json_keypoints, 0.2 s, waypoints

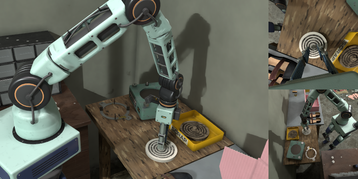R 441 -190 53, 0 1 -100, 94 35 0, 34. Base. Camera -310 -622 792, 68 53 -51, 64 -77 5
{"arm": {"points": [441.0, -190.7, 172.8, 415.5, -198.9, 52.8, 466.0, -180.2, 52.8]}, "base": [0.0, 0.0, 0.000]}

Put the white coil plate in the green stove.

{"arm": {"points": [441.0, -190.6, 158.8, 415.5, -198.9, 38.8, 466.0, -180.3, 38.8]}, "base": [-0.1, -0.1, 0.000]}
